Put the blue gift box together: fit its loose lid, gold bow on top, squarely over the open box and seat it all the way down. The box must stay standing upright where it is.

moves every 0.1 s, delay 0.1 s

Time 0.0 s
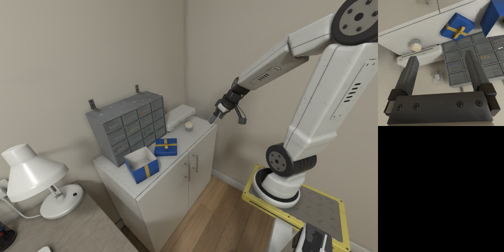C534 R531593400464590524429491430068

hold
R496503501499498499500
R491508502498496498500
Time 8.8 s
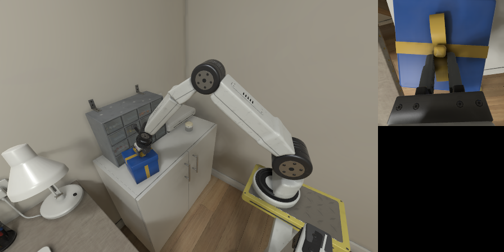C534 R438634388463589528565503576017

R499505499504500500500
R499505499503500500500
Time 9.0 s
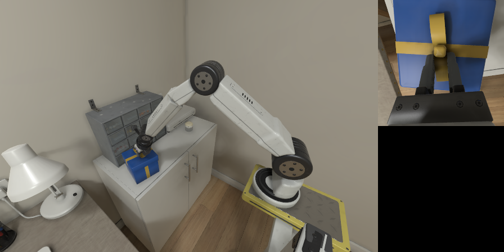C534 R438635388463588531565501576017

R500506500
R501506500
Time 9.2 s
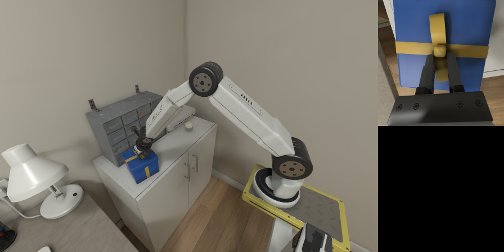C534 R438636388463587532565500576017

R500505500
R500506500
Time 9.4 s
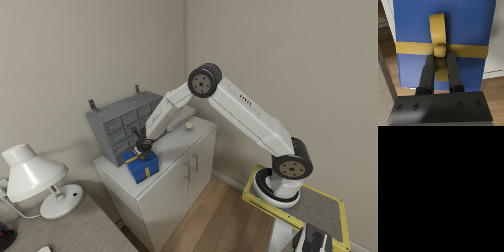C534 R438638388463587532565500576017

R500506500
R500506500
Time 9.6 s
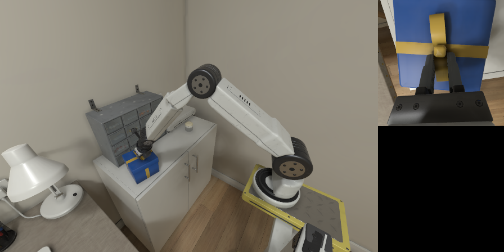C534 R438639388463587532565500576017

R500504500
hold
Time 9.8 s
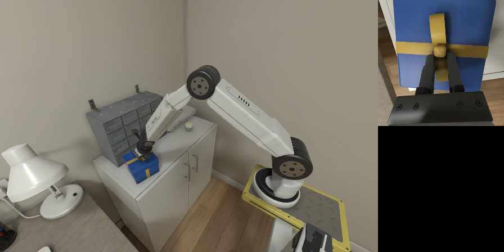C534 R438640388463587532565500576018

hold
hold
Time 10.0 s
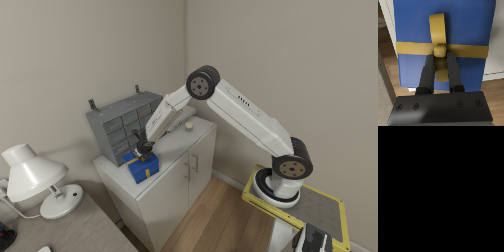C534 R438640388463587532565500576018

R500501500500500500511
hold
hold
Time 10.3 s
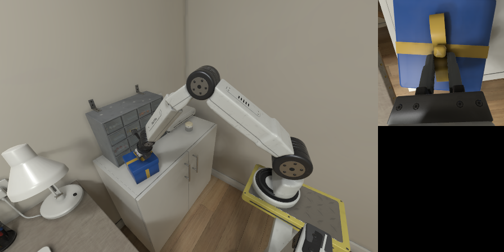C534 R438640388463587532565500576028

hold
R500498500
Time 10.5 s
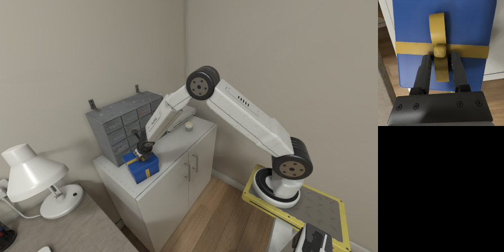C534 R438640388463587532565500576029

R502492499
R504483496
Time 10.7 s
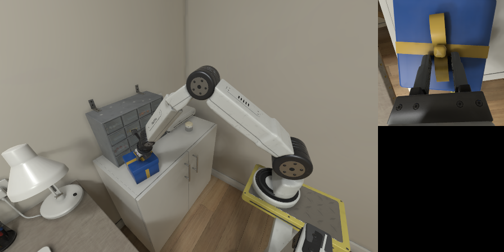C534 R438639387463587532565500576029

R510471488
R516462481500500499531
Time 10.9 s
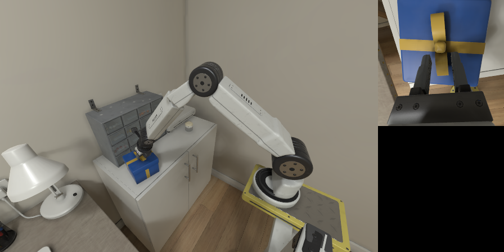C534 R440633385463587532565500576029

R521460475
R523465473500500500538
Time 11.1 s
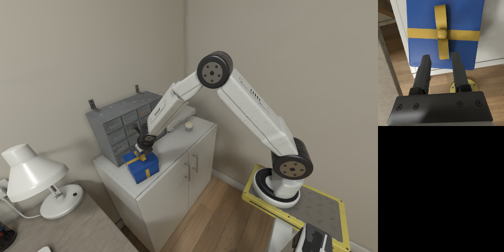C534 R444625380463587532565499576052

R518475478
R512484486
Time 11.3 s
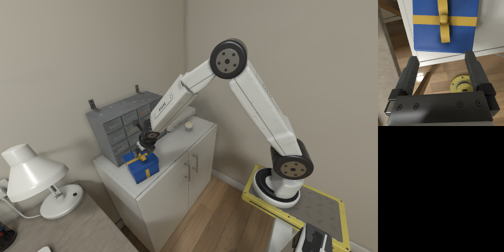C534 R449619375463587533565500576068

R506492493
hold
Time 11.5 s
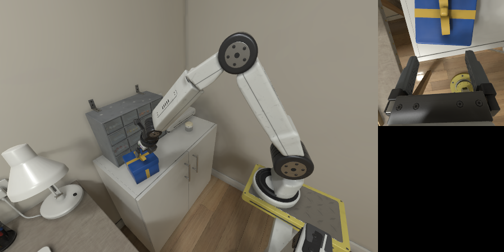C534 R450617373463587533565500576068

hold
hold
hold
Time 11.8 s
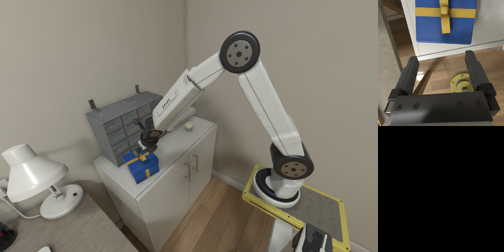C534 R450617373463587532565499576068

hold
R499501500
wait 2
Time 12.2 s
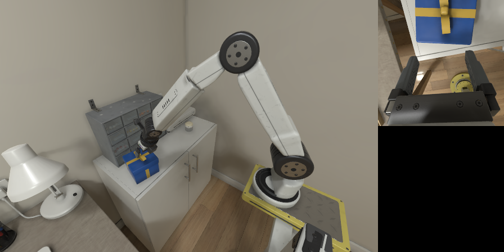C534 R450617373463587532565500576068

hold
hold
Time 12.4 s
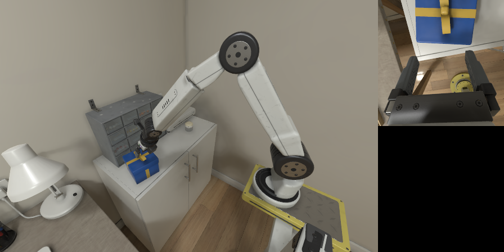C534 R450617373463587532565500576068

hold
hold
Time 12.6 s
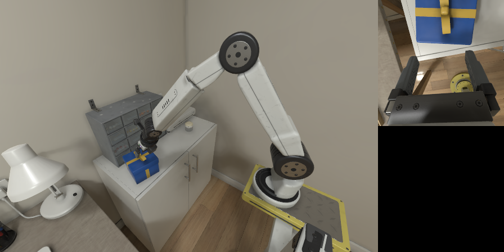C534 R450617373463587532565500576068

hold
hold
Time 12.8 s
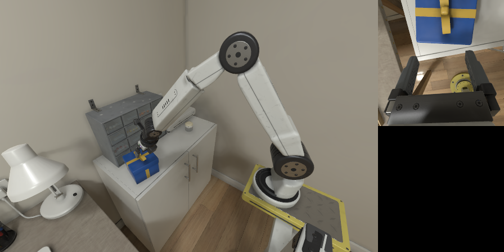C534 R450617373463587532565500576068

hold
hold
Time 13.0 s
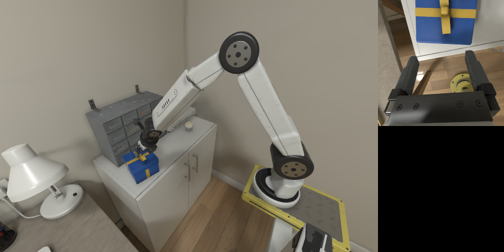C534 R450617373463587532565500576068

done
